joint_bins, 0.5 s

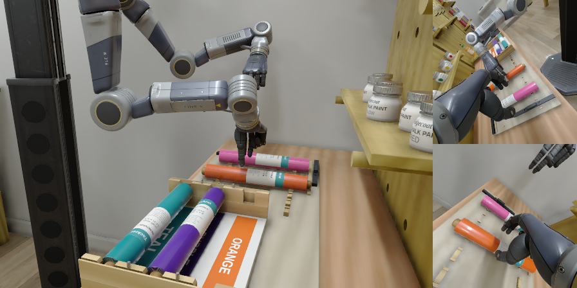R joints -15 9 28 86 37 -85 -78, 441 -133 92, 4 9 -100, 41 90 10, 49, tips 15 15 124, 24 79 125, 7 79 125, -10 40 66, -21 39 59. L joints 7 47 -17 63 54 -113 -90, 498 85 229, -2 -3 -100, 41 91 -4, 54, tips 15 -12 124, 24 -81 125, 6 -81 125, -10 -41 66, -21 -39 59. Torso joints 664. Base. Camera 241 -980 395, 13 95 -29, 99 -13 2

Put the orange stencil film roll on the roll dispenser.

137 148 130 106 122 125 118 129 128 128 128 128 128 128 128 128 128 128 128 128 128 128 128 128 128 128 128 128 128 128 144 128 128 128 128 128 128 128 128 128 128 128 128 128 128 128 128 128 128 128
